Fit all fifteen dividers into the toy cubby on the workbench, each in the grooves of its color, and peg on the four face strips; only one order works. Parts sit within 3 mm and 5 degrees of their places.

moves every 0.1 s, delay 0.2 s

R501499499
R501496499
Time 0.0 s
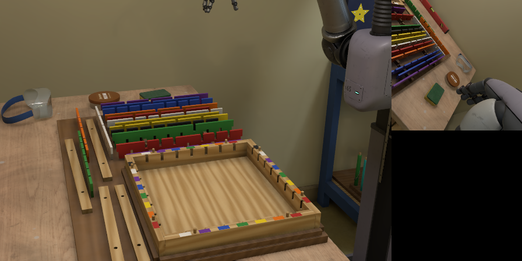C523 R520583687500600500405500468081t513490603i518589604m503590605r489590602e587543640

R501489499e500491500
R501481499e500482500
R501477499e500475499
R501479498e500477499
R500486498e500485500
hold
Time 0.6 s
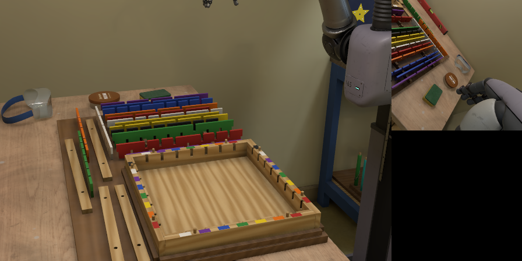C523 R520577687500600500405500468081t513490603i518589604m503590605r489590602e587536640

hold
hold
hold
B502501500
R501499499 B508505499
B517512498
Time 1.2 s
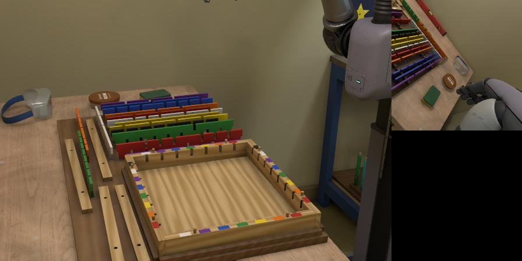C523 R520574687500600500405500468081t513490603i518589604m503590605r489590602e586535639

B528519497
B537526497
B545531496
B550534496
B554536495
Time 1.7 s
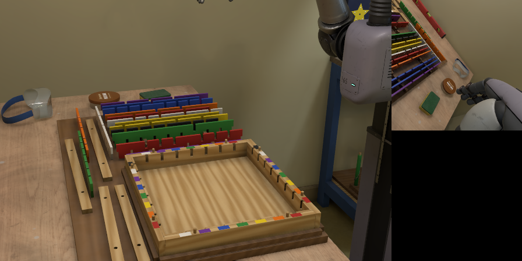C523 R511574676500600500405500469081t513490603i518589604m503590605r489590602e575535625

B555537495
B554537495
B551535495
B546531496
B539526497
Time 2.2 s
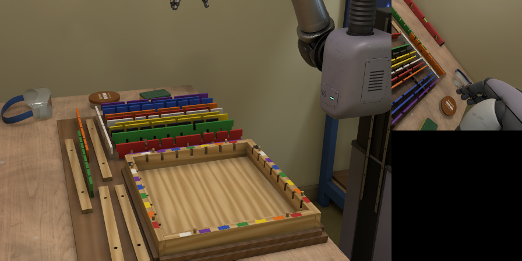C523 R491575651500600500404500471081t513490603i518589604m503590605r489590602e554535599

B530520497
B520514498
B510507499
hold
hold
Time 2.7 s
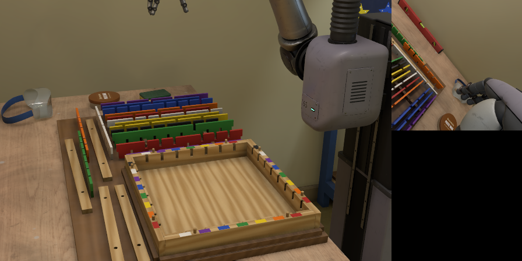C523 R478575636500600500404500472081t513490603i518589604m503590605r489590602e544535586

hold
hold
hold
hold
hold
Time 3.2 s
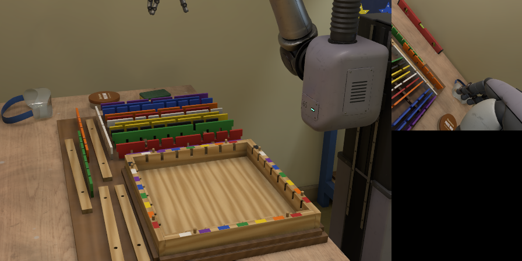C523 R479574637500600500404500472081t513490603i518589604m503590605r489590602e544535586

hold
hold
Ri501500500r500489501
Rm501500500r500467495
Ri502500500m502500500r501449473
Rr502457459
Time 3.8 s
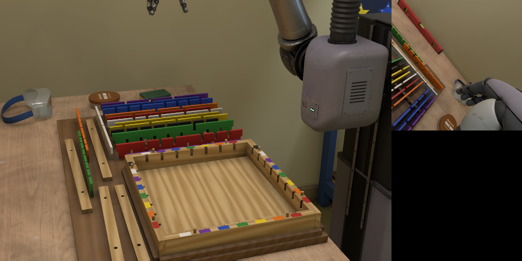C523 R479574636500600500404500472081t513490603i518589604m504590605r489576603e544535586

Rr502479460
hold
hold
hold
R500500498
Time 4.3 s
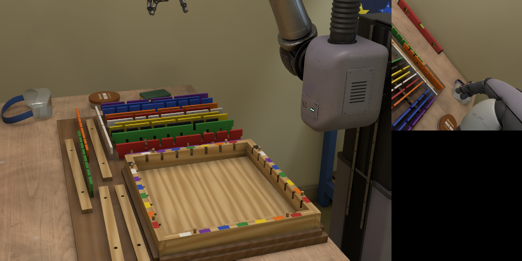C523 R479574636500600500404500472081t513489603i520589604m505590605r492534556e544535586

R499504496499500498500
R496510493499501494500e496501502
R493518489498502490500e493502503
R490526485497503486500e491503505
R489533481497503483500e488505506
R487540477497504480500e485506507
